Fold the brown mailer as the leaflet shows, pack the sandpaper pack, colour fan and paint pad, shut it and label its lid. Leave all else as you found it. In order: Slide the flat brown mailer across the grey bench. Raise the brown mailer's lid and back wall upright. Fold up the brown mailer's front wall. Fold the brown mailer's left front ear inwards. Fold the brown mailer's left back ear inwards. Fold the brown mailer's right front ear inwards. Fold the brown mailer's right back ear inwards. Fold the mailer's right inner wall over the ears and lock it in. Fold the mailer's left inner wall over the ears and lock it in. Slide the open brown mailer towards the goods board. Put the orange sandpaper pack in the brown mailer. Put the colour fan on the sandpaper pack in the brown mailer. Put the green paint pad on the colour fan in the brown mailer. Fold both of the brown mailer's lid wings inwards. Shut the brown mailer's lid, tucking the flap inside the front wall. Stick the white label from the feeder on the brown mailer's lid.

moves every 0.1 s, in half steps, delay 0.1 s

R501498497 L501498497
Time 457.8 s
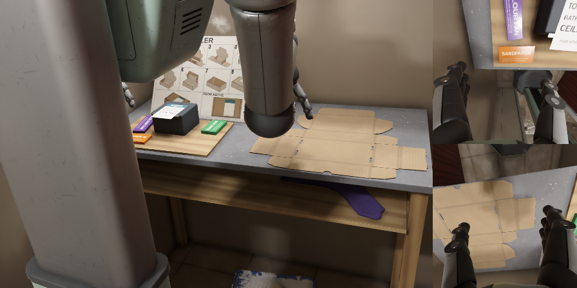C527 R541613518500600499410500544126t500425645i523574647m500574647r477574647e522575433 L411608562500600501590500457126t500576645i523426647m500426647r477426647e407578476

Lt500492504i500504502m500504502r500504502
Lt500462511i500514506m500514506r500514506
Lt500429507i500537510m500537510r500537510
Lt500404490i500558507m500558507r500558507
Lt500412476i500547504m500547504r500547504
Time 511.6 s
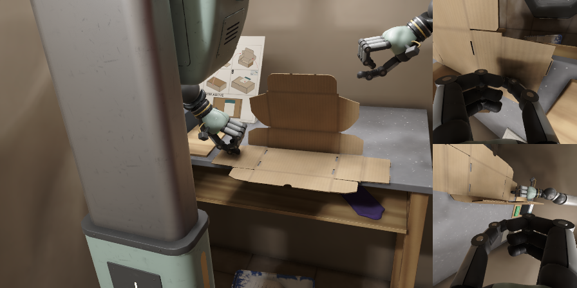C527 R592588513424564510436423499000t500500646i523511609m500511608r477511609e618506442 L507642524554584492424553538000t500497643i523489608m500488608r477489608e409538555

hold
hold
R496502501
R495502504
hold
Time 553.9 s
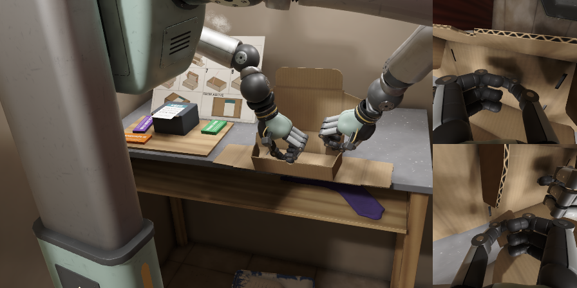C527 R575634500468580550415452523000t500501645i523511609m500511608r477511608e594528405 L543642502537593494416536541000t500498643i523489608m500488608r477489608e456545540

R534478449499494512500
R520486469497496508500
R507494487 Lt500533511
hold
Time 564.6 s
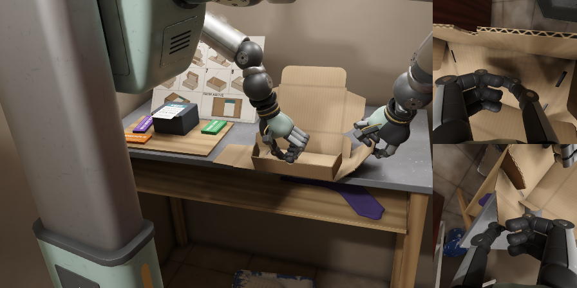C527 R589623476492585552460449576000t500499645i523511609m500511608r477511608e588515380 L543642501534594493416533542000t500499643i523489608m500488608r477489608e465532539

R452466542492466497500t500502499
R452474542494464496500
R464486539495466498500
R478494531496470497500t500502499
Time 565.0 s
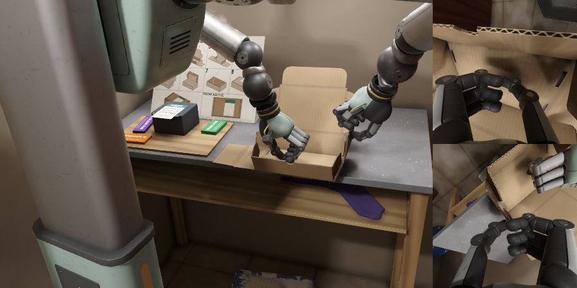C527 R579616485481587545441454566000t500499645i523511609m500511608r477511608e591516386 L543642501534594493416534542000t500499643i523489608m500488608r477489608e465532539

R489498517497480499500
R496500506
R499500503500498500500
hold
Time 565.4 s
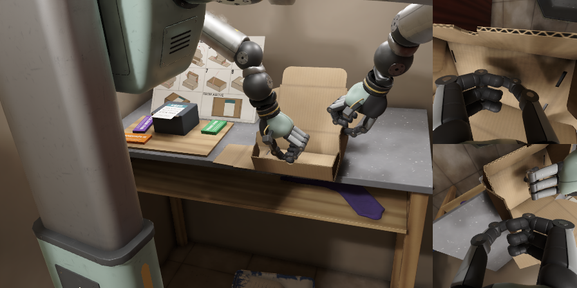C527 R577616488477588541433455559000t500500645i523511609m500511608r477511608e592518392 L543642501534594493416534542000t500499644i523489608m500488608r477489608e465532539

hold
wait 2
R521494496503488496500
R542486494508474494500
R543468505512468492500
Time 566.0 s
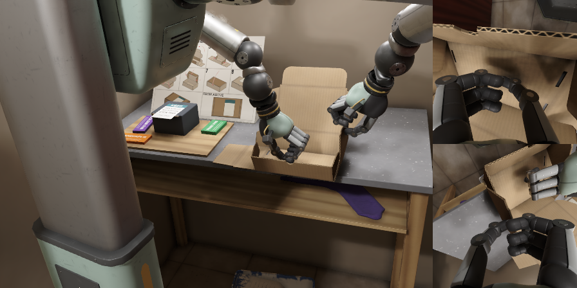C527 R579616487476588541430455556000t500500645i523511609m500511608r477511608e592518392 L543642501534594493416534542000t500499644i523489608m500488608r477489608e465532539

R526458525512468489500t500501500
R500480549514474488500e509500531
R483510567517480489500e509508540
R479522565518484491500t500499500
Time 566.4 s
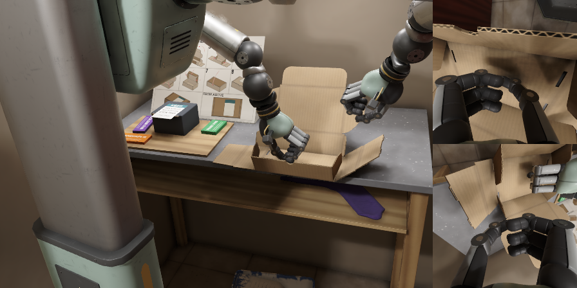C527 R584610493473586544417456534000t500501645i523511609m500511608r477511608e593517394 L543642501534594493416534542000t500499644i523489608m500488608r477489608e465532539

R482520548512490494500
R489512523507496496500
hold
hold
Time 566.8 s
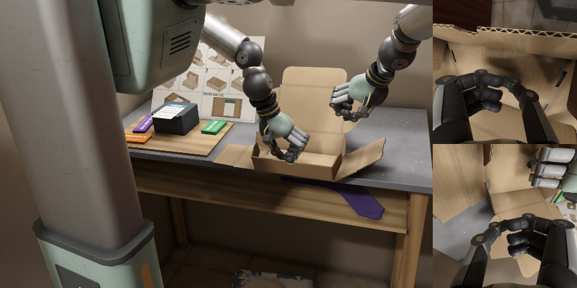C527 R581614503473583549412458522000t500500645i523511609m500511608r477511608e594520401 L543642501534594493416534542000t500499644i523489608m500488608r477489608e465532539

hold
R501522511507494510500 Lt500529510
R503544519514490518500
R503554519514490520500
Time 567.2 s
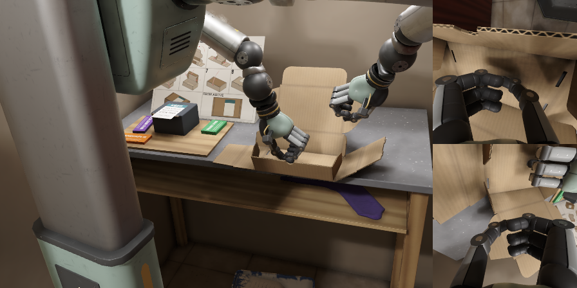C527 R581615504470581551413455520000t500500645i523511609m500511608r477511608e594521402 L543642501534594493416534542000t500499644i523489608m500488608r477489608e465532539

R499552512513492516500
R493538495506496508500
R487524480
R485516470
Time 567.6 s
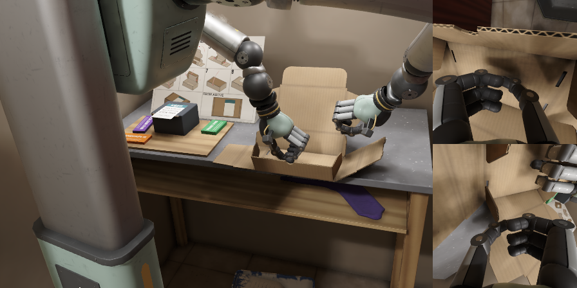C527 R581626506458572555418444511000t500500645i523511609m500511608r477511608e594527407 L543642501534594493416534542000t500499644i523489608m500488608r477489608e465532539

R483520466t500499501
R485526472
R487528480t500496503 L491522505
R492522488t500494504 L491504505
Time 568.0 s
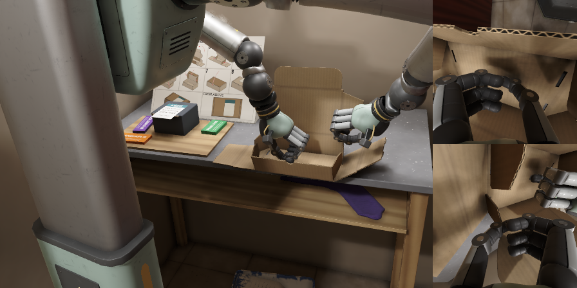C527 R578629500458572555418444511000t500505642i523511609m500511608r477511608e593528403 L543642501534594493416534542000t500499644i523489608m500488608r477489608e465532539

R494518492 L493482504t500528509
R493514495 L493460504t500526508
R491512496498500501500t500486507 L490444503502498499500
Rt500484508 L479438504500492491500t500496499e475462531
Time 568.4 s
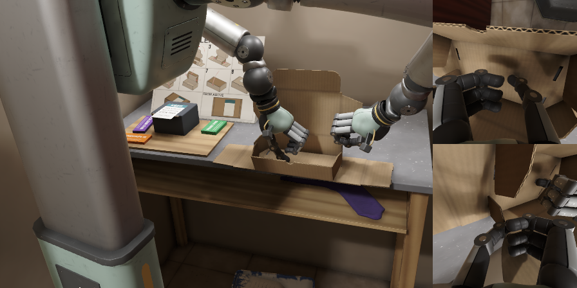C527 R578631499458572556418444510000t500510640i523511609m500511608r477511608e593528402 L542637502533594493415532543013t500519652i523489608m500488608r477489608e464529541

Rt500483508 L462444508499486485500t500483495
Rt500482508 L445458515498480479500t500480494
Rt500481508 L434470516496476475500t500483494
Rt500483508 L430474518497476472500t500488495
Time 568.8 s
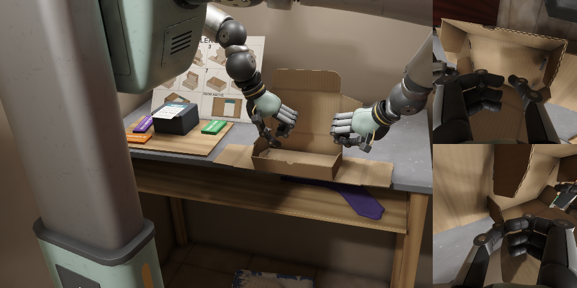C527 R578630499458571556418444510000t500508641i523511609m500511608r477511608e593528402 L535625504543590497416542534006t500512650i523489608m500488608r477489608e454523550

Rt500482508 L430474518497474472500e404510540
Rt500481509 L434476516494474474500
Rt500480509 L443480516490476476500
Rt500479509 L456492516481478480500
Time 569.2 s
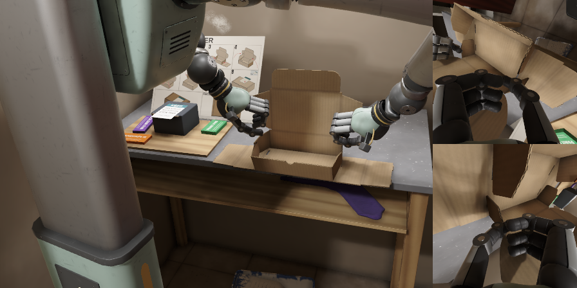C527 R577630499458571556418444510000t500506641i523511609m500511608r477511608e593528402 L521619508560580504421559516000t500501645i523489608m500488608r477489608e433526559

Rt500477509 L471500513473480487500
Rt500476510 L485506510468484490500
Rt500475510 L493510508465486493500e453512501
Rt500474510 L497512508463488494500e466508499
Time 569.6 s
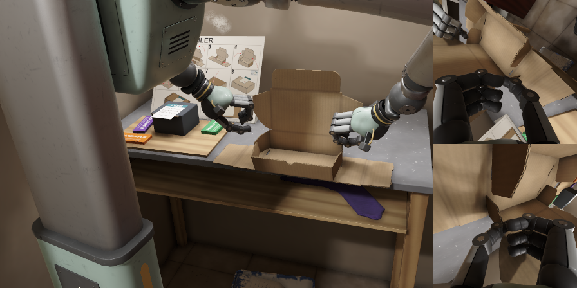C527 R577630499458571556418444510000t500505642i523511609m500511608r477511608e593528402 L515618511568573500427568492000t500500645i523489608m500488608r477489608e415530561

Rt500473510 L502514508463490494500
Rt500472510 L499514507464490496500
L499512507464488496500
Rt500471509 L499514507463488494500
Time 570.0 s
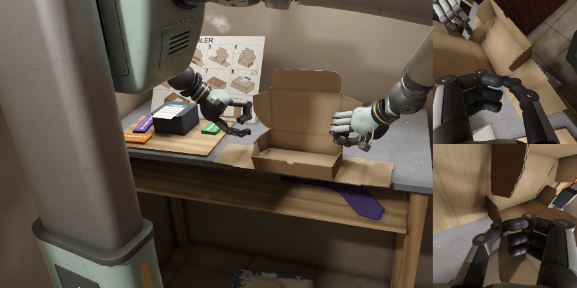C527 R577630499458571556418444510000t500504643i523511609m500511608r477511608e593528402 L515620512571569486431565468000t500500645i523489608m500488608r477489608e408533561

Rt500471509 L499514507463488494500
Rt500470509 L501512506463490494500
Rt500469509 L501514506464490496500e485518492
L502514508464488496500e488522490
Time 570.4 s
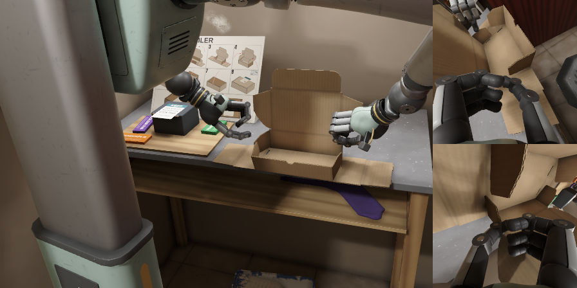C527 R577629499458571556418444510000t500503644i523511609m500511608r477511608e593528402 L515623513575561474437555445000t500500645i523489608m500488608r477489608e402538559

Rt500469509 L501514506464488496500e486526489
Rt500469509 L500514504464490496500e486528487
Rt500468509 L501514506463490494500e488530486
L501514506464488496500
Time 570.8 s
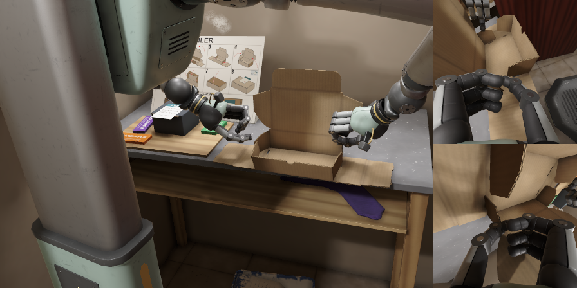C527 R577629499458571556418444510000t500502644i523511609m500511608r477511608e593528401 L515626514579550465444539427000t500500645i523489608m500488608r477489608e400543557

Rt500468509 L500514504464488496500
Rt500467509 L500514504464488496500
L500514504466488495500
Rt500467509 L500512504466490495500
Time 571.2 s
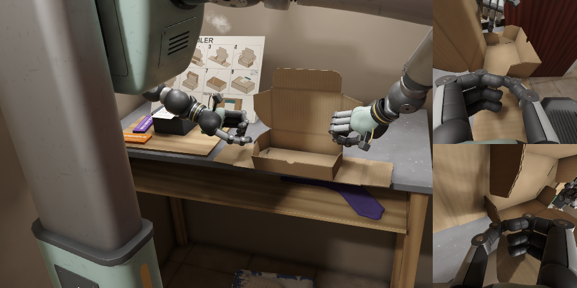C527 R577629499458571556418444510000t500502644i523511609m500511608r477511608e593528401 L515628516584537460451518414000t500500645i523489608m500488608r477489608e397550553

Rt500466509 L500512504469490496500
R501524497 L502508504480494497500
L502504499
Rt500466509
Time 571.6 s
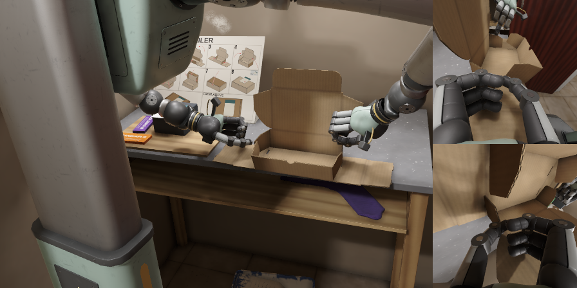C527 R577629499458571556418444510000t500501644i523511609m500511608r477511608e593528401 L515631517587526459457500410000t500500645i523489608m500488608r477489608e396557548

hold
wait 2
Rt500465509 L503500501
L505500502
hold
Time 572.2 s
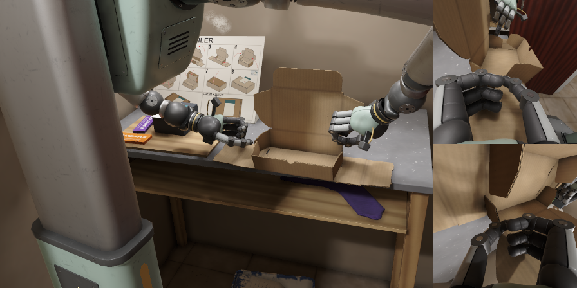C527 R577629499458571556418444510000t500501644i523511609m500511608r477511608e593528401 L515631516587526459457500410000t500500645i523489608m500488608r477489608e396557548

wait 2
Lt500502501i500499502m500500502r500499502
Rt500464510 Lt500524507i500488519m500489519r500488519
Lt500562503i500455534m500455534r500455534
Lt500582491i500424524m500427526r500424524
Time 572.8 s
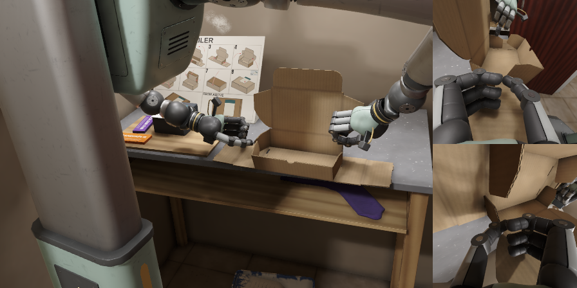C527 R577629499458571556418444510000t500500645i523511609m500511608r477511608e593528401 L516630517587526459457500410008t500510649i523484619m500484619r477484619e397557548

L503502501t500578479i500425505m500428507r500425505
Li500448487m500450489r500448487
Rt500464508 Lt500531481
Lt500517487i500490493m500487492r500491493
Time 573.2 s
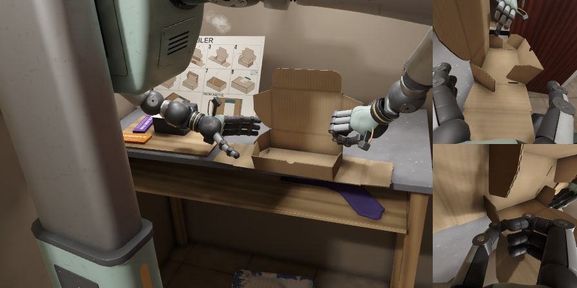C527 R577629499458571556418444510000t500500646i523511609m500511608r477511608e593528401 L516631517587526459457500410126t500590636i523404633m500407635r477404633e397557548

Lm500493495
Rt500465508
L503502501m500500499r500499499
Rt500466508 L517510498m500496496
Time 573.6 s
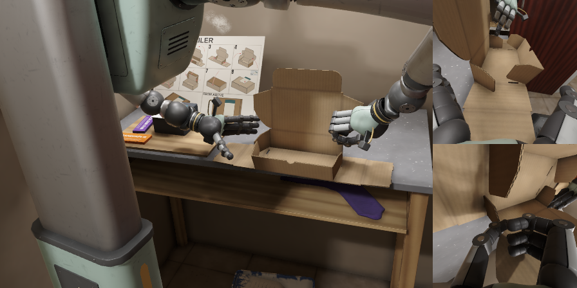C527 R577629499458571556418444510000t500500646i523511609m500511608r477511608e593528401 L516631517587526459457500410126t500602626i523397629m500400631r477399629e397557548

L536518495t500501499
Rt500467508 L543520492m500495495e545518491
L541518488m500496496
Rt500468508 L536516486
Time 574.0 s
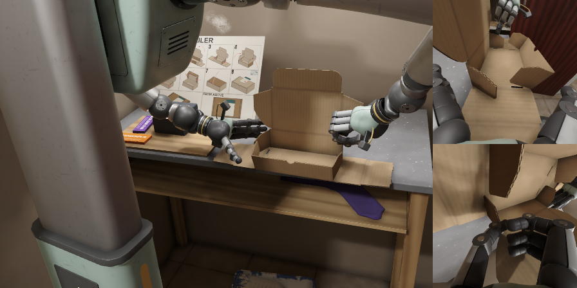C527 R577629499458571556418444510000t500501646i523511609m500511608r477511608e593527401 L523634515587526459457500410126t500602625i523397629m500399630r477399629e403560547

Rt500468508 L527514486
Rt500469508 L517506494
hold
Rt500470508
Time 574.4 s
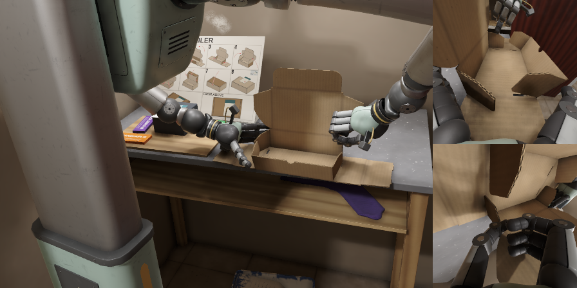C527 R577629499458571556418444510000t500501645i523511609m500511608r477511608e593527401 L528636513587526459457500410126t500603625i523397629m500398630r477399629e408563544

Rt500470508
Rt500471508 L500500500
hold
Rt500472508
L499500498
Rt500471509
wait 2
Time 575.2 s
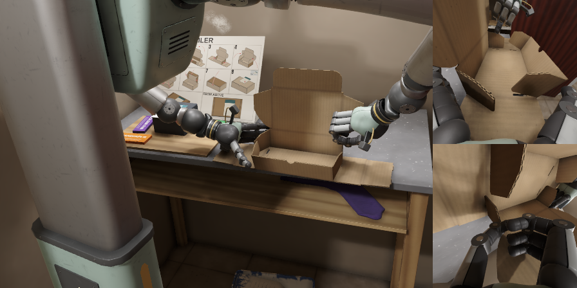C527 R577629499458571556418444510000t500502644i523511609m500511608r477511608e593528402 L527636513587526459458500409126t500603625i523397629m500398630r477399629e408563544

L501500502t500496503i500504502m500503501r500504502
Rt500470509 Lt500492507i500508505m500507504r500508505
L502500504t500489509i500511506m500510505r500510506
L502500504t500488510i500511507m500509504r500511507
L502500504t500489509i500511507m500506502r500510507
Rt500469509 Lt500496504i500504503m500506504r500504503
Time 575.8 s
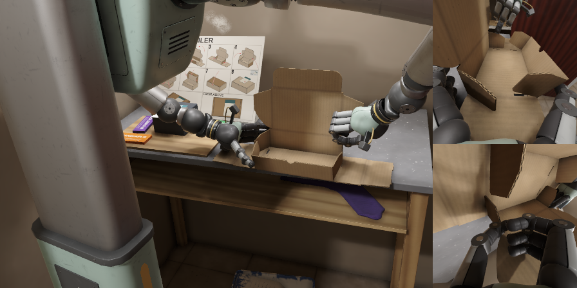C527 R577629499458571556418444510000t500502644i523511609m500511608r477511608e593528402 L528636513587526459457500410126t500594633i523408635m500409636r477409636e408563544

L502500504t500502499i500504503m500506504r500504503
Lt500497502i500501501m500501501r500501501
L502500504t500493504i500503501m500501500r500502501
Rt500469509 Lt500493504i500502501m500501501
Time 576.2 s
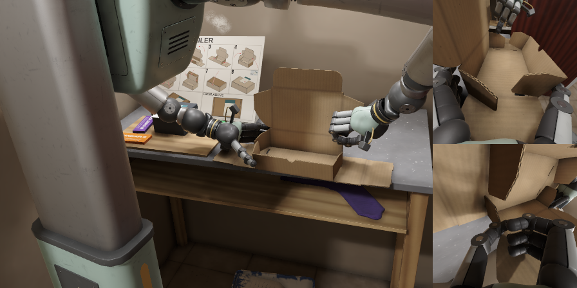C527 R577629499458571556418444510000t500501644i523511609m500511608r477511608e593528402 L528636514587526459457500410126t500591635i523414639m500415640r477415640e408563545

Li500502501m500502501
Rt500468510 Lt500495503
hold
hold
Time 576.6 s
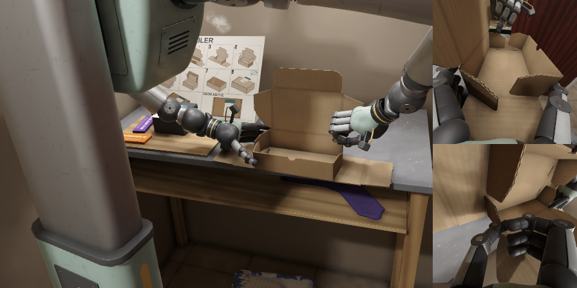C527 R577629499458571556418444510000t500501644i523511609m500511608r477511608e593528402 L528636514587526459457500410126t500586638i523416640m500416640r477416640e408563545

Rt500468509
Lt500497502
R501524497
R499516498
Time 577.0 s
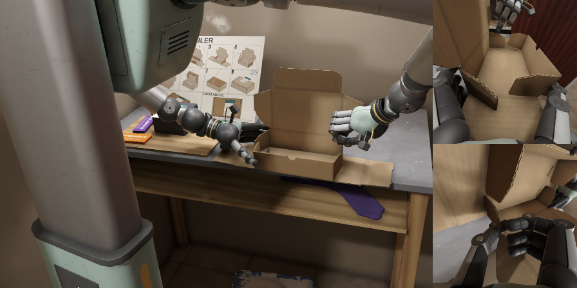C527 R577629499458571556418444510000t500501645i523511609m500511608r477511608e593527402 L528636514587526459457500410126t500585639i523416640m500416640r477416640e408563545

R498504501
R500488500 Lt500498501
R503474496497502499500 L502500499t500499500
R507470478494514501500t500476504 Lt500501499
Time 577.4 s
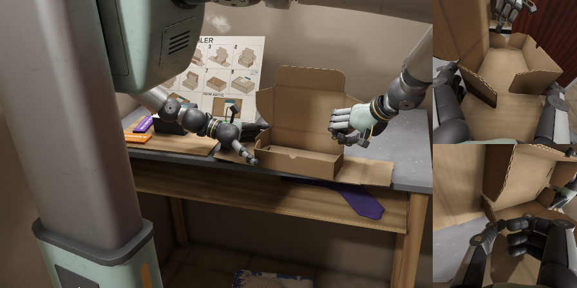C527 R576627499458572555418444510003t500490649i523511609m500511608r477511608e593526400 L528636514587526459457500410126t500584640i523416640m500416640r477416640e408563545

R511468456489526505500t500486502
R515468441488530506500t500501500 Lt500502499
R516472440487532505500t500518496
R516482440485534505500t500524495
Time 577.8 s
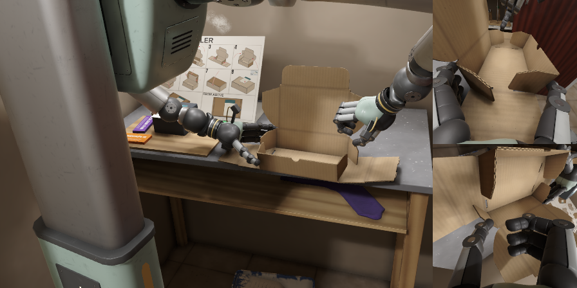C527 R580621491465575556423443527024t500469653i523511609m500511608r477511608e592520390 L528636514587526459458500409126t500584639i523416640m500416640r477416640e408563545

R516488443488534506500t500521494
R512496444489534505500t500515495
R510504445489536505500t500512495
R508514444491536505500
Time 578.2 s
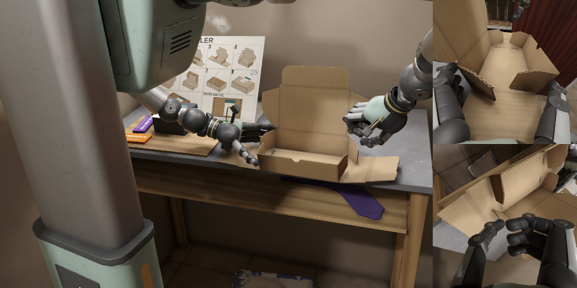C527 R584618478477579556435444552001t500492648i523511609m500511608r477511608e588514378 L528636514587526459457500409126t500585639i523416640m500416640r477416640e408563545

R506520445491534505500
R507522447491534505500
R507524447493536504500t500501500
R504522451493534504500 Li500501501
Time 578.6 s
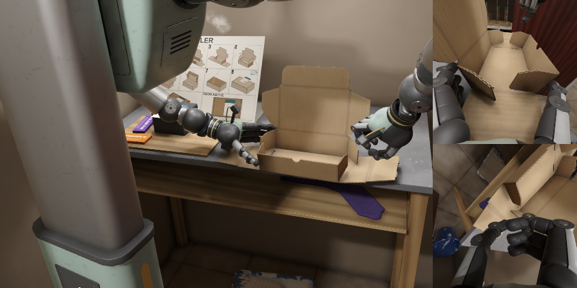C527 R586622466489583555454446571000t500500645i523511609m500511608r477511608e584510372 L528636514587526459457500409126t500585639i523416640m500416640r477416640e408563545

R503518458493530504500
R501510475496518502500 Li500501501
hold
R496500497
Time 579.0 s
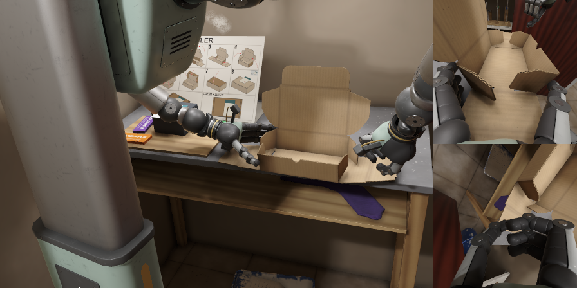C527 R588626458498585553472449581000t500500645i523511609m500511608r477511608e583508369 L528636514587526459458500409126t500585639i523416641m500416640r477416640e408563545

hold
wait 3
R497496499
hold
R497498499
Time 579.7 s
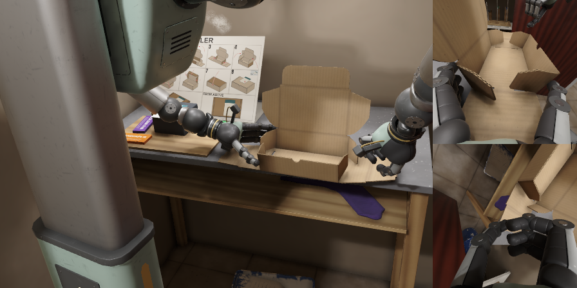C527 R588626457498585553472449581000t500500645i523511609m500511608r477511608e583508369 L528636514587526459458500409126t500586639i523416641m500416640r477416640e408563545

hold
hold
R503496514501486497500 Li500502500
R509494531503470496500
R513492538503464496500
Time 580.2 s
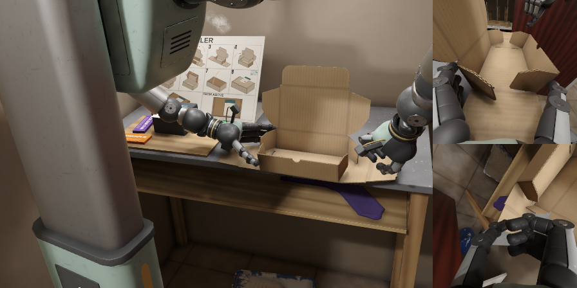C527 R588626460495584553465449578000t500500645i523511609m500511608r477511608e583508370 L528636514587526459458500409126t500586639i523417641m500416640r477416640e408563545

R513492538500464496500
R513492538502464495500
R512494537503464496500
R511496539501464497500 Li500500501
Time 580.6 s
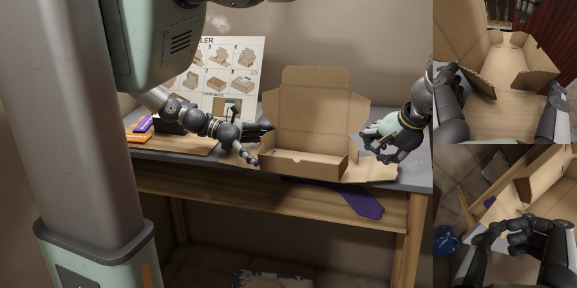C527 R591625468483584552444449565000t500500645i523511609m500511608r477511608e586512376 L528636514587526459457500410126t500586639i523417641m500416640r477416640e408563545

R512496546500464496500
R513502552502464495500 Li500499500
R513506556503466496500e524526573
R512514563501466497500
